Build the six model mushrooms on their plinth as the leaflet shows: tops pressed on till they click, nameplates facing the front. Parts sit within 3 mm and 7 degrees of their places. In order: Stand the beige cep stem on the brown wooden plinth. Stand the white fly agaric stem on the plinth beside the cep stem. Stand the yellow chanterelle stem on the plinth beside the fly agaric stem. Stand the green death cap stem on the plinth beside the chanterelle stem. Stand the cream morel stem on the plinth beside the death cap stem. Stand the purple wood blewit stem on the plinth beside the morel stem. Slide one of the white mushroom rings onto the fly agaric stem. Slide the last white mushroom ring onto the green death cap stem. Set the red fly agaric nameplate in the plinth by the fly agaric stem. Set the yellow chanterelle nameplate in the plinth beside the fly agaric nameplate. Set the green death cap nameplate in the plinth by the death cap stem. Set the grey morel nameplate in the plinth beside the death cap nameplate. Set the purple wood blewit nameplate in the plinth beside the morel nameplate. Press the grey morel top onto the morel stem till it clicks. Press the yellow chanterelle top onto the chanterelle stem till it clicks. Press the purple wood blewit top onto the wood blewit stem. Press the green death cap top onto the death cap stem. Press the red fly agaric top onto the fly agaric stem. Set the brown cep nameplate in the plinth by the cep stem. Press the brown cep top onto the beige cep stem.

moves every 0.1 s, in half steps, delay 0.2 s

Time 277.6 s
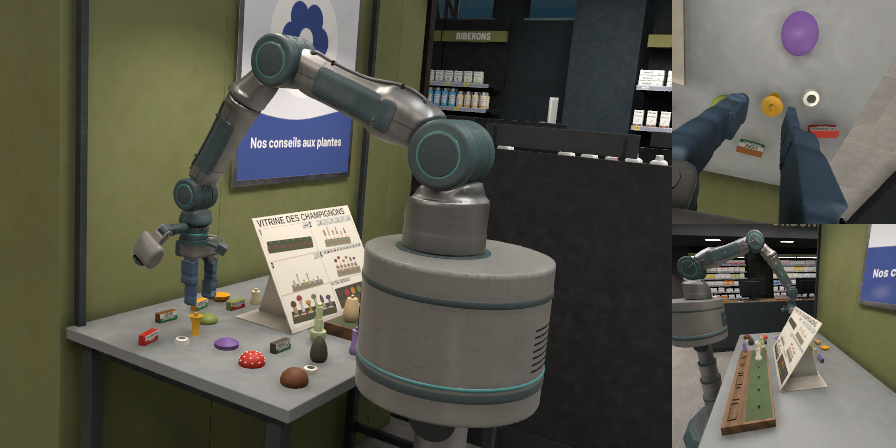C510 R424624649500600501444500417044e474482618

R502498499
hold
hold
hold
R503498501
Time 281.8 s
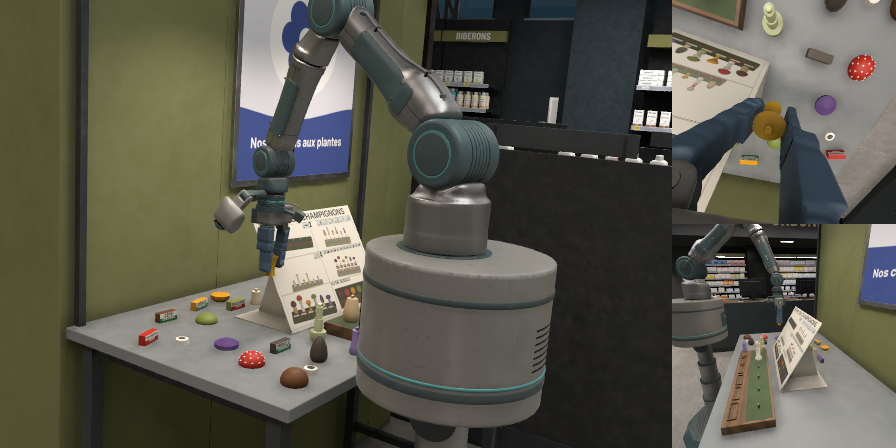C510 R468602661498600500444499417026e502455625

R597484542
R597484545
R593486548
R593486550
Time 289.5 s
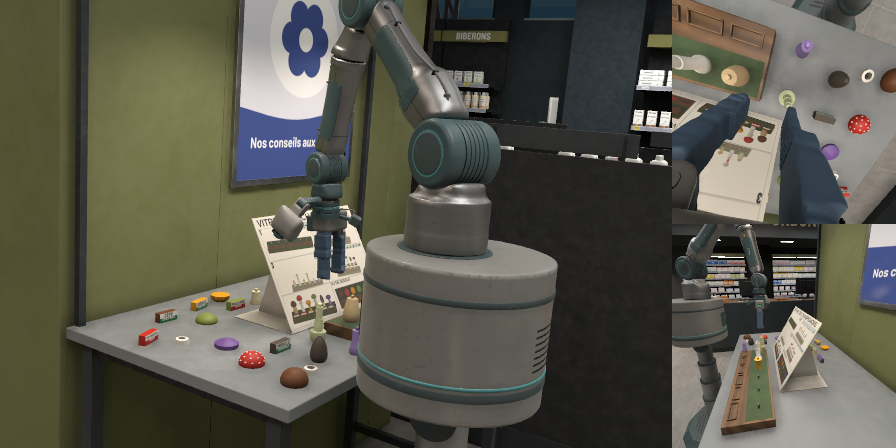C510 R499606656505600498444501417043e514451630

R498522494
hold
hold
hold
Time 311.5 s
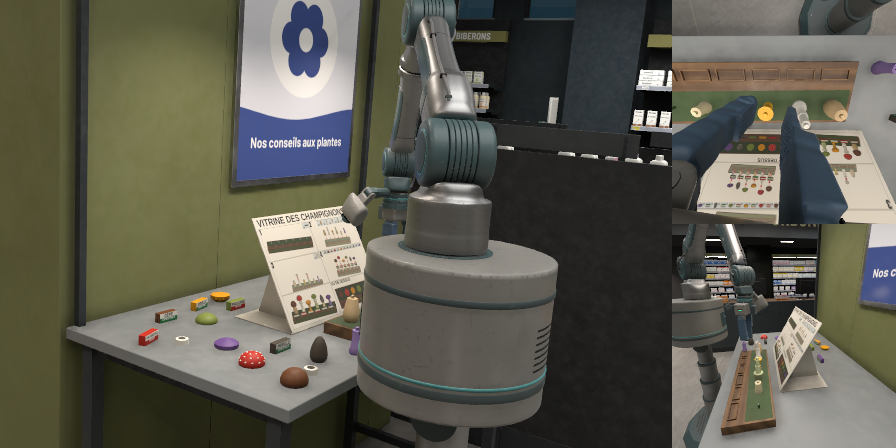C510 R542601695500600500422500437034e546454645

R462504394488486492500
R461506394489486492500
R462510397489486491500
R463518398488486492500
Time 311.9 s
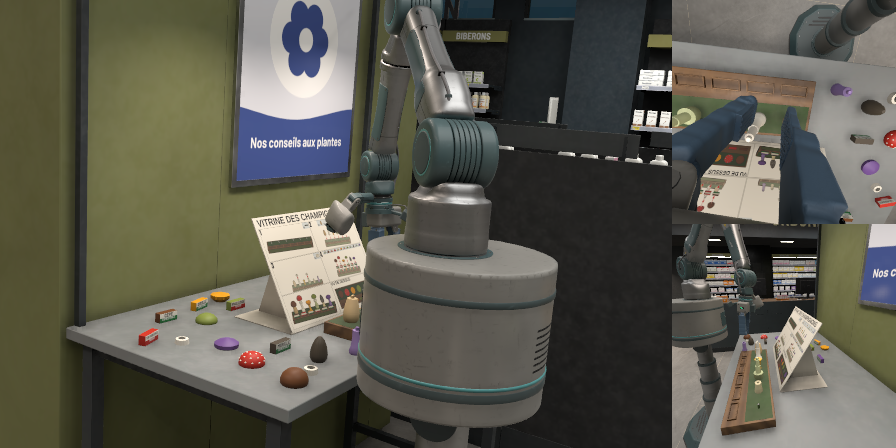C510 R533602673508599493430500429034e536450639

R465528398489488494500
R466540406489488493500
R472554423491490495500
R481562442493492498500
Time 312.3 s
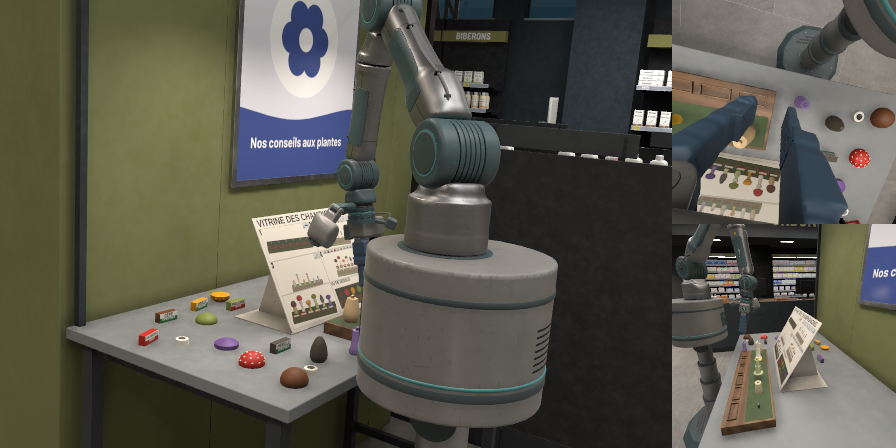C510 R524606649516598486438499421034e524451636

R490556465494496499500
R496544483
R500524493
hold
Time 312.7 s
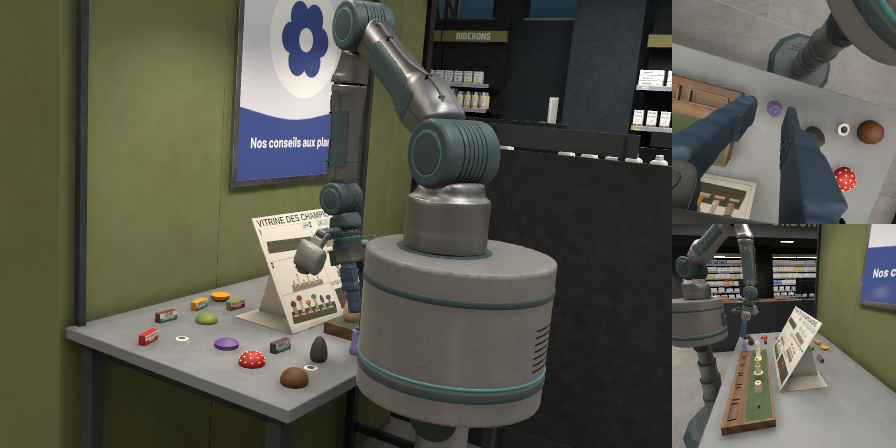C510 R519619636520596482443497418034e512461639

hold
hold
hold
hold
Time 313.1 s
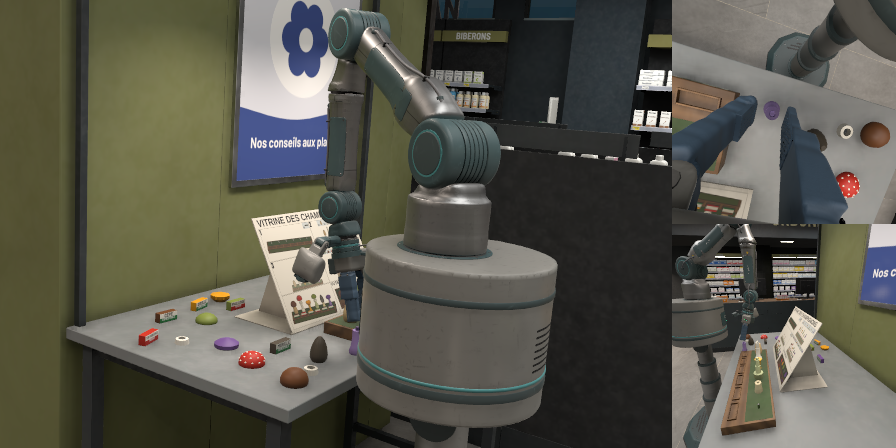C510 R519622636520596481443496418034e511465641

hold
R500500500
hold
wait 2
R502520496
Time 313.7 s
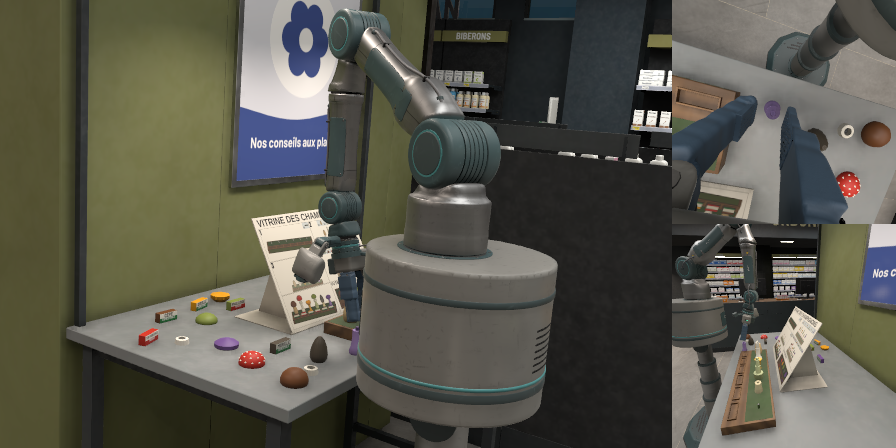C510 R519622636520596481443496418034e511465641

R501540494
R502550496500498500500
R500546497
R502538496
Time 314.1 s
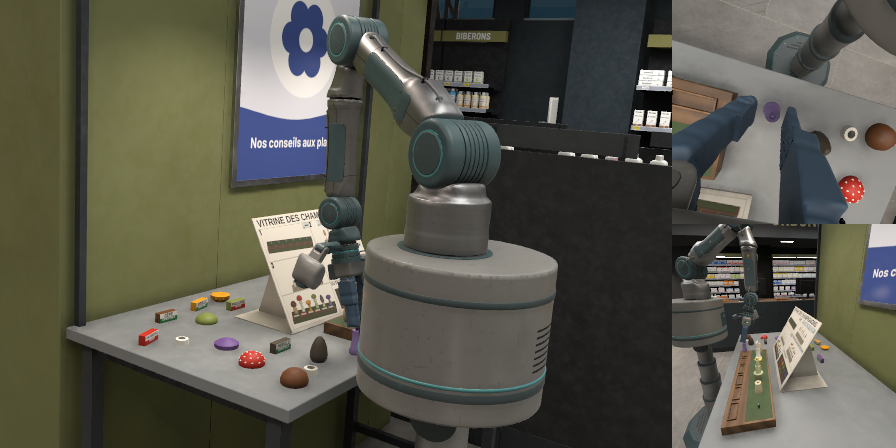C510 R519627636520596481443496418034e509469643

R500526497
R500512497
hold
hold
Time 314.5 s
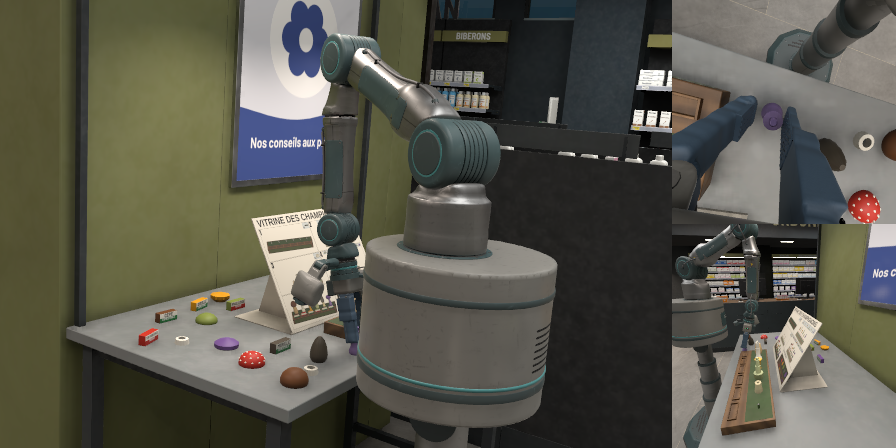C510 R519635636520596481444496418034e507478647

hold
R502498499501500502475
hold
hold
hold
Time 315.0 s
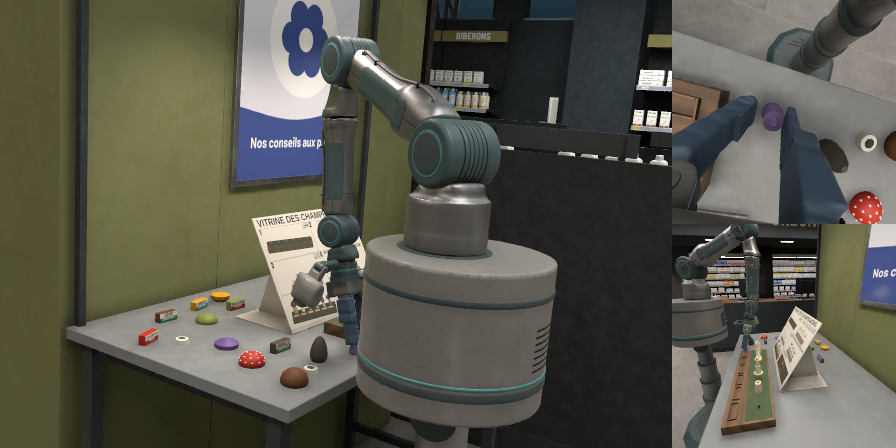C510 R519636636519596482444496417034e507478647

hold
hold
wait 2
R506476501
R514454510502498499500
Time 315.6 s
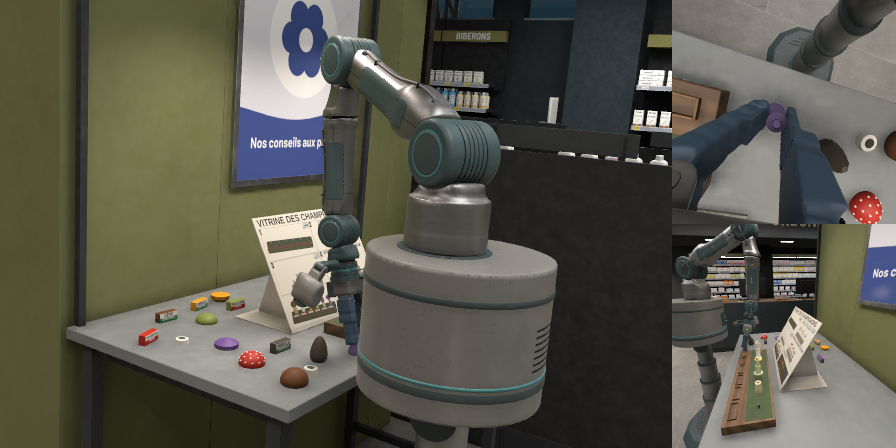C510 R519636636519596482444496417020e507478647

R531442530500494500500
R547446550500490500500
R559456566500488500500
R562468574502486499500
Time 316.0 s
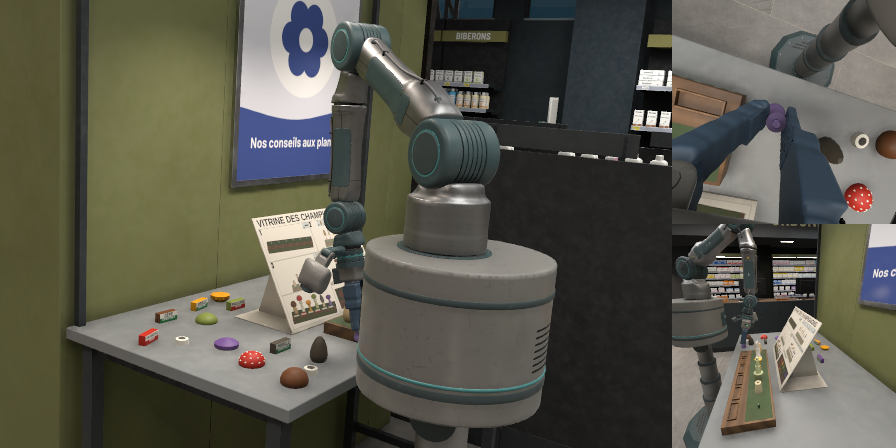C510 R523627641519597483446496416020e512471646

R561478580502484499500
R560482583501484497500
R560486586501484497500
R557488588502482499500
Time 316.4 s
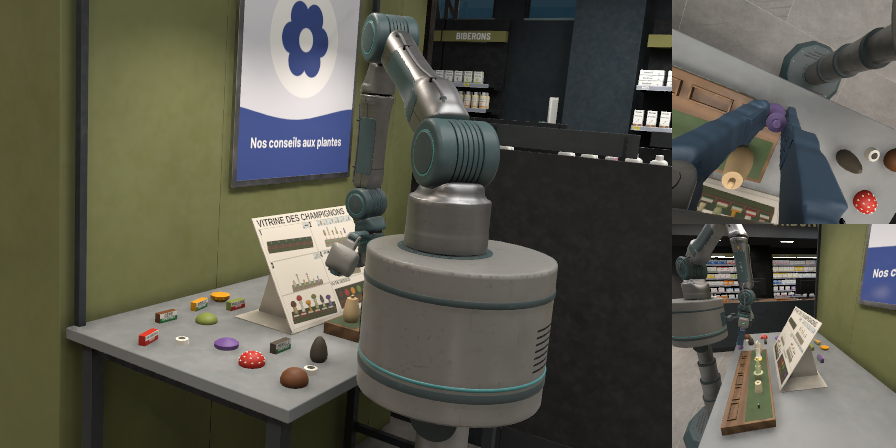C510 R536621657520597485455495411020e527465649

R555488589502482499500
R554488590504484498500
R551488592504484499500
R548488593501484497500
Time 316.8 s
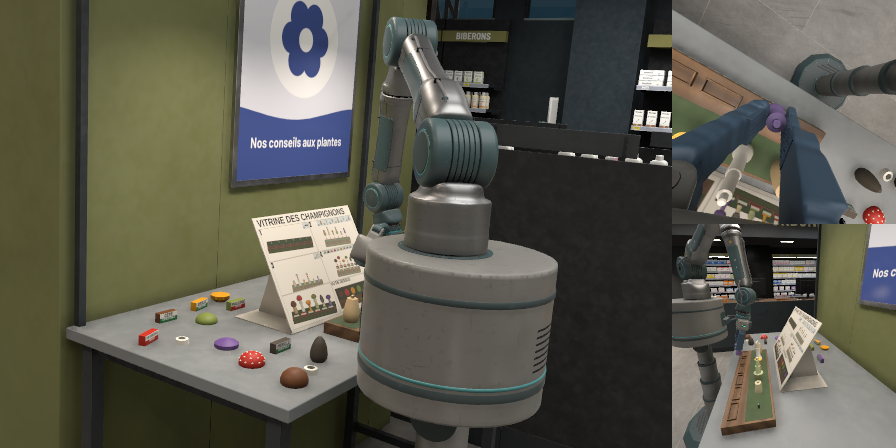C510 R548619676522597487467495406019e539466652

R543488595501484497500
R541488596502484499500
R539488595502482499500
R538488596502482498500
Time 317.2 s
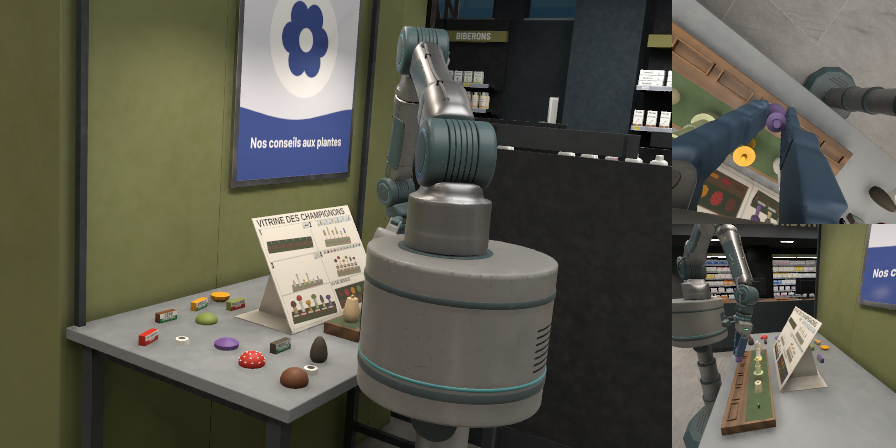C510 R558617696524597490478496403019e546470656

R535488597502484498500
R532488600502484498500
R529488599502484500500
R527490600502484500500
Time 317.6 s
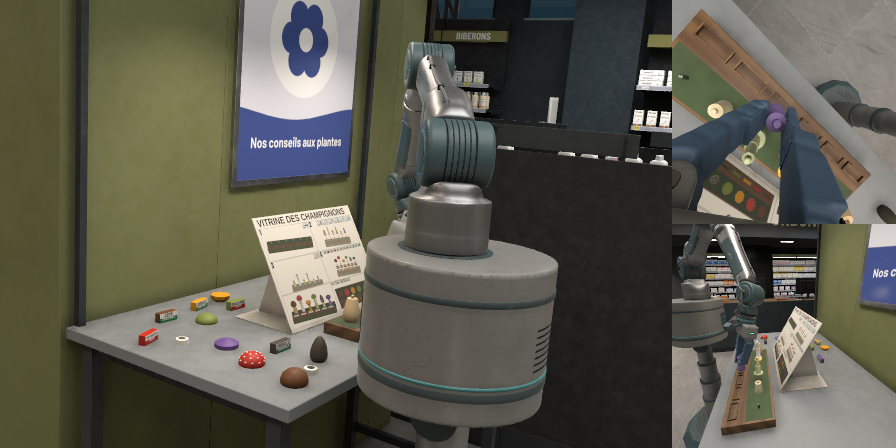C510 R565615715525596493488495401019e551477660

R524496601504484498500
R521504599504484498500
R518518590502486498500
R513532572502488498500
